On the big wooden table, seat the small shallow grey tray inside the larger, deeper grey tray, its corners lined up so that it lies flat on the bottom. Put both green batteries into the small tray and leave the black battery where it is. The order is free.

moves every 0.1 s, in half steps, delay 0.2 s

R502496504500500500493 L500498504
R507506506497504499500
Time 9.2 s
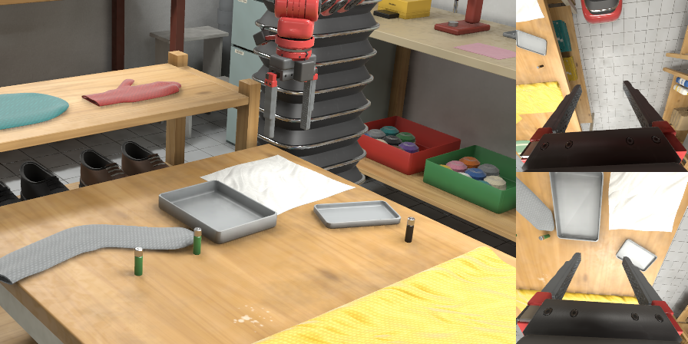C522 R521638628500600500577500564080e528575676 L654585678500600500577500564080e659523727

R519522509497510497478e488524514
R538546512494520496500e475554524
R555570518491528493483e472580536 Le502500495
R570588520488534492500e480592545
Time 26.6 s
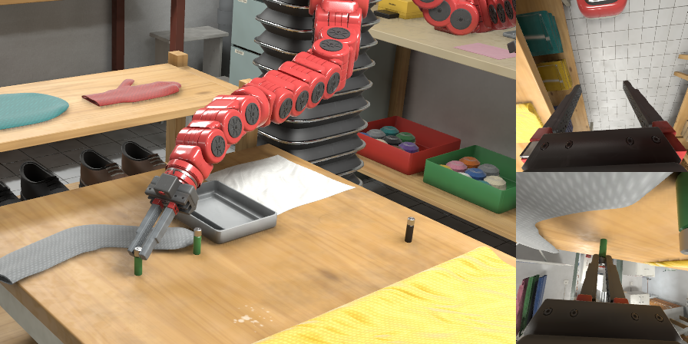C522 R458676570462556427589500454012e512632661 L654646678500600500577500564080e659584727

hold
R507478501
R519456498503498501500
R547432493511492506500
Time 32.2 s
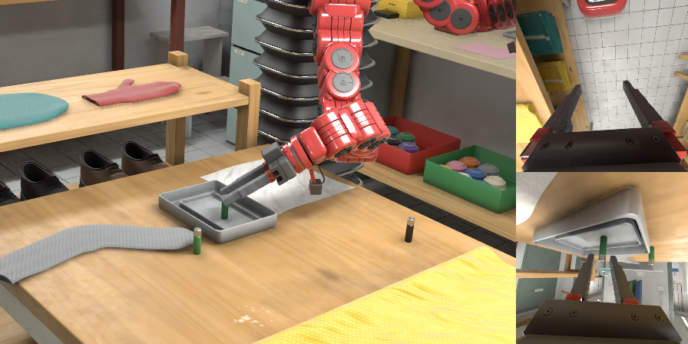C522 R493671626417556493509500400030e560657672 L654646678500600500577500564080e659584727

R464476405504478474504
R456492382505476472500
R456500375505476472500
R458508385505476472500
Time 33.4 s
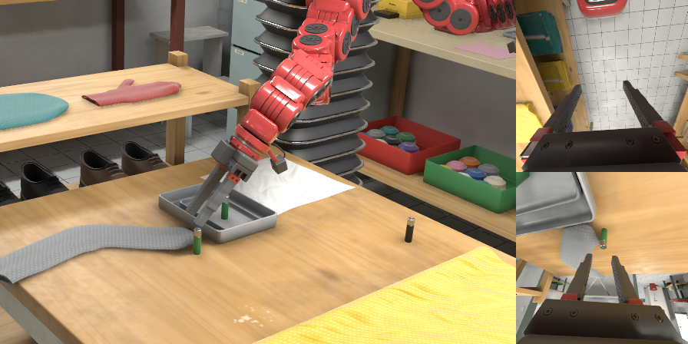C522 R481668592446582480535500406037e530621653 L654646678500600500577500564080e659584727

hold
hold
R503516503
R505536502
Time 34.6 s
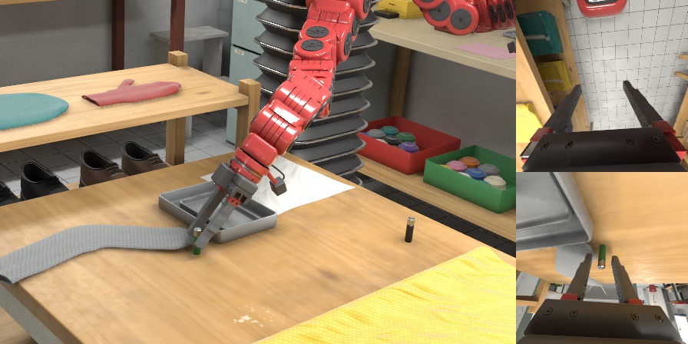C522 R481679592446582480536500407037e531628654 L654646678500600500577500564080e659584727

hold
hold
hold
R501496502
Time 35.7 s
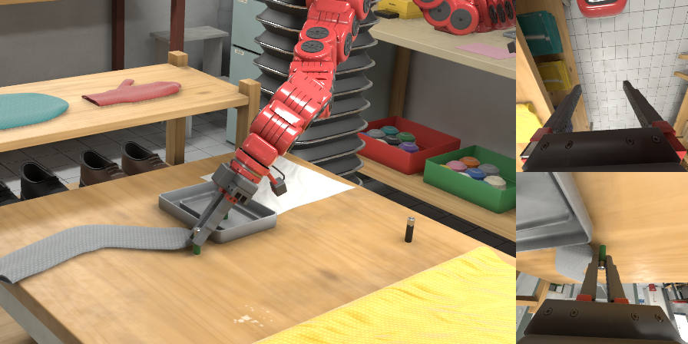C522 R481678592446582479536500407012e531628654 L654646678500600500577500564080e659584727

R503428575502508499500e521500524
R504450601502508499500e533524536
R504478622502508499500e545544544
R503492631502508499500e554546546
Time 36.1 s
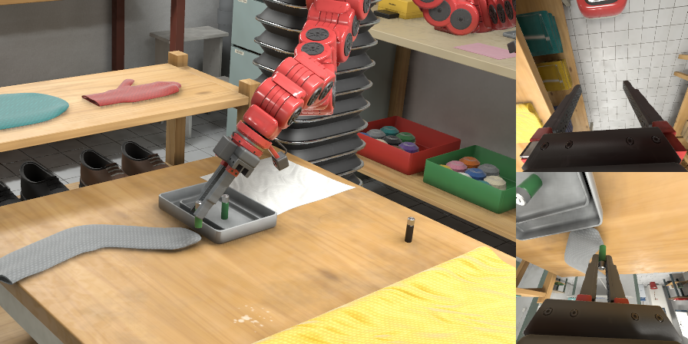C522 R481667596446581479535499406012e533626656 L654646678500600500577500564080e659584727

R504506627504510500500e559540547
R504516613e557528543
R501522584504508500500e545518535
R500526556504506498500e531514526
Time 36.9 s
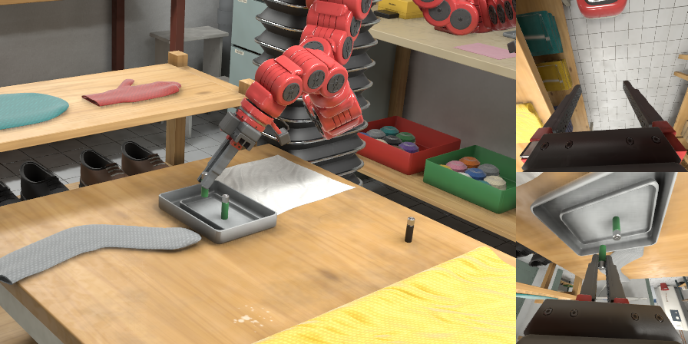C522 R483667629445582484528500404012e548637670 L654646678500600500577500564080e659584727

hold
R502516504499502503500
R502534504e514518513
R502546504
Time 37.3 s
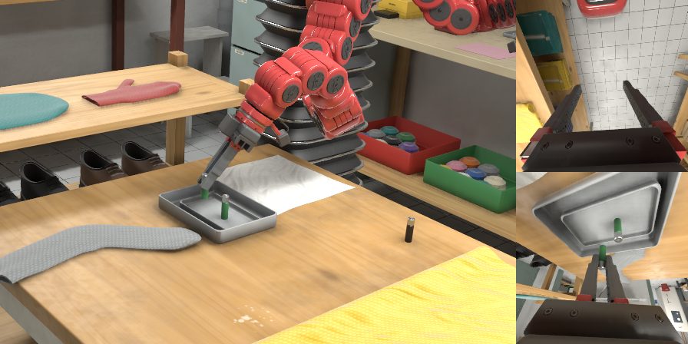C522 R482668629445582484527500404012e548637670 L654646678500600500577500564080e659584727

R501542502
R502532504
R502518504500500500518
hold
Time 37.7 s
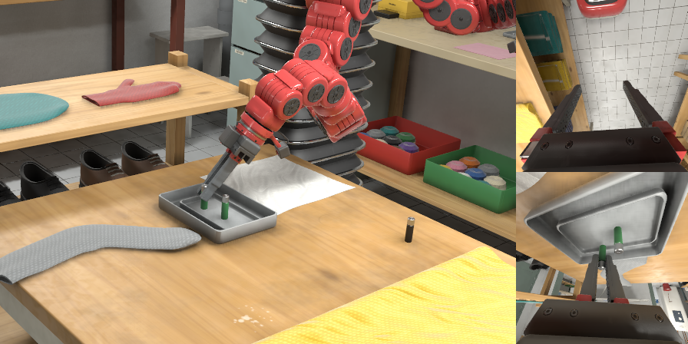C522 R483674629444582485526500404012e550640672 L654646678500600500577500564080e659584727

hold
hold
hold
hold
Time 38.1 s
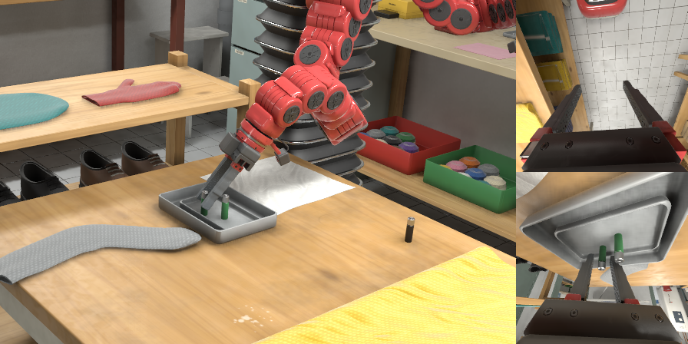C522 R483677629444582485526500404030e550642673 L654646678500600500577500564080e659584727

R499478503
R499454503500500500507
R501422502
R502398506500500500522e497430482
R509384516e506422484
R516380532498500501516e520418491
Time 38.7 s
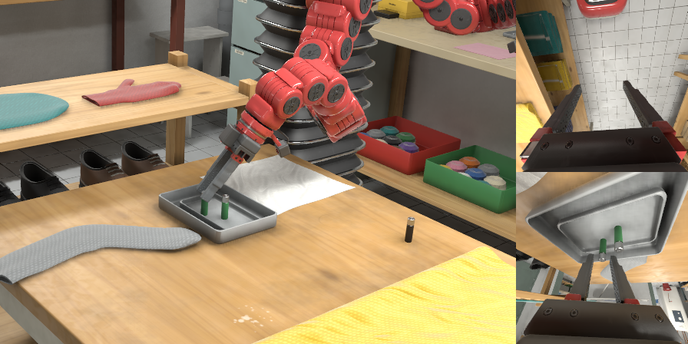C522 R483671629444582485526500404036e550638671 L654646678500600500577500564080e659584727

R533406562
R547434586500502500510
R556468600
R553486599502502499504
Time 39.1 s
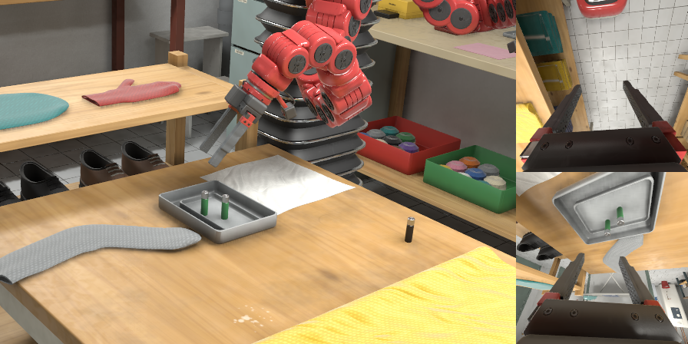C522 R485652633444581484527499404066e553625670 L654646678500600500577500564080e659584727

R543498582e572492532 Le499498498
R530500561
R517500536
R508498518
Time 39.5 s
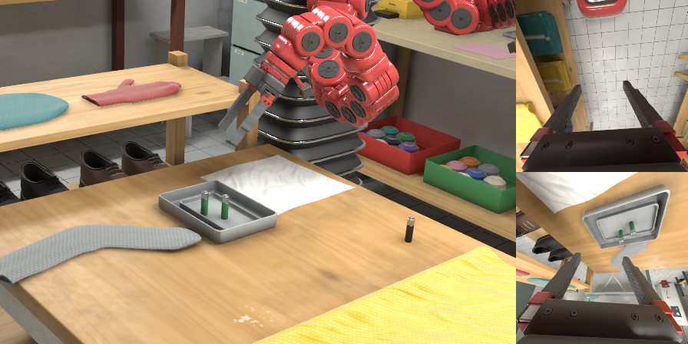C522 R494648649444581483527499404080e567622675 L654646678500600500577500564080e659584727

hold
hold
hold
hold
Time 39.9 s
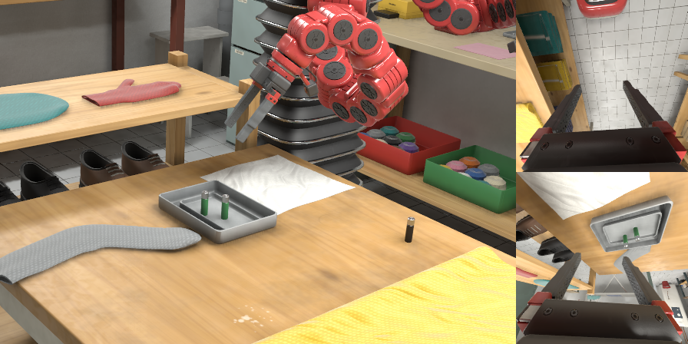C522 R496648653444582484527500404080e571621677 L654646678500600500577500564080e659583727

hold
hold
hold
hold
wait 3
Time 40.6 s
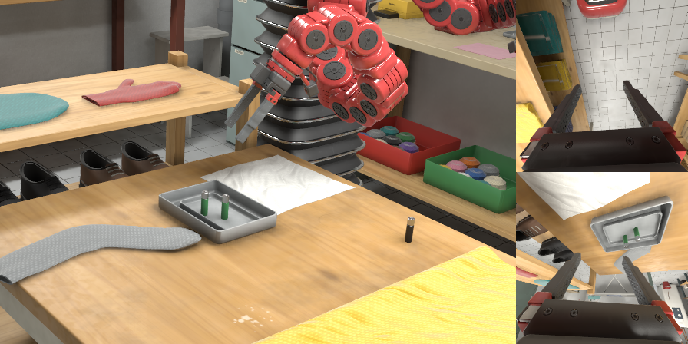C522 R496648653444582485526500404080e571621677 L654646678500600500577500564080e659583727

hold
hold
hold
hold
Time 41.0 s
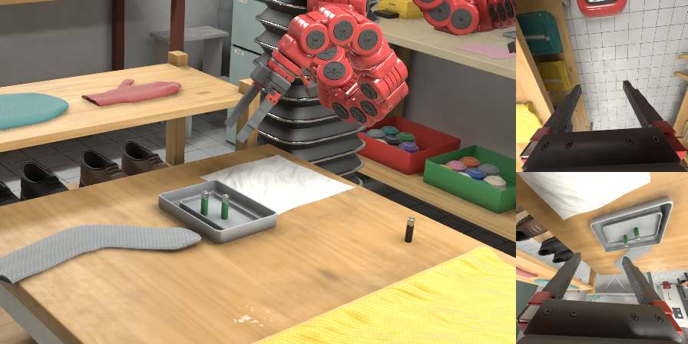C522 R496648653444582485526500404080e571621677 L654646678500600500577500564080e659583727

hold
hold
hold
hold
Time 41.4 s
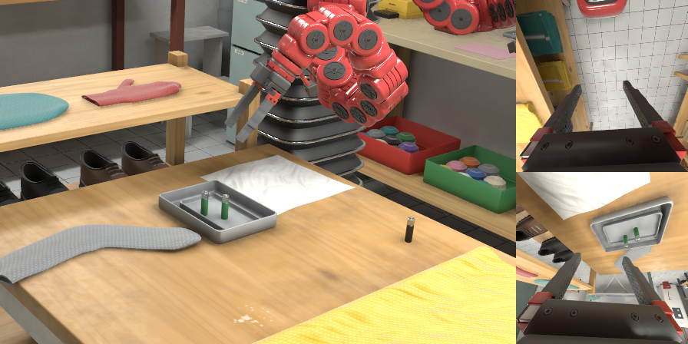C522 R496648653444582485526500404080e571621677 L654646678500600500577500564080e659583727

done
